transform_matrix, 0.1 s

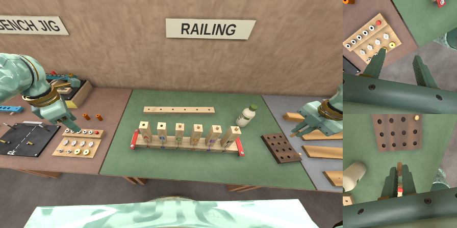R 351 -515 1001, 0 -1 -100, -97 -24 0, 9. L 377 352 1055, -1 1 -100, -78 -63 1, 53. Base. Head -1 52. Camera 125 -2 1418, 62 -1 -78, -2 -100 0
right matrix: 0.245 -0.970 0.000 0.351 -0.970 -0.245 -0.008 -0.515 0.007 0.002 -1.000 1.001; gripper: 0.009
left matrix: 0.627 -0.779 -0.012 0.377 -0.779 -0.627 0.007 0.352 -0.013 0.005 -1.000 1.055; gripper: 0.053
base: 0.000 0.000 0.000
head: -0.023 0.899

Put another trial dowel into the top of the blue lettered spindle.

right matrix: 0.246 -0.969 -0.004 0.355 -0.969 -0.246 -0.001 -0.473 0.000 0.004 -1.000 1.035; gripper: 0.000
left matrix: 0.626 -0.779 -0.012 0.378 -0.779 -0.627 0.006 0.352 -0.012 0.005 -1.000 1.055
